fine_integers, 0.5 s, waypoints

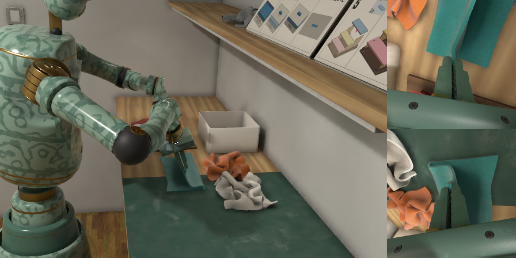R 486 -155 96, 34 15 -93, -94 2 -34, 3. L 494 102 94, 34 -15 -93, -94 -4 -34, 3. Base. Camera 232 -1400 693, 21 92 -35, 98 -20 5
48631,-15475,9588,-19692,19630,-1936,277,49413,10232,9379,-21061,20788,-5322,251,0,0,0

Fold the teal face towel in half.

45872,-15327,5760,-19647,19451,-3080,450,46808,10309,5616,-20314,20203,-5191,0,-12,-2,0
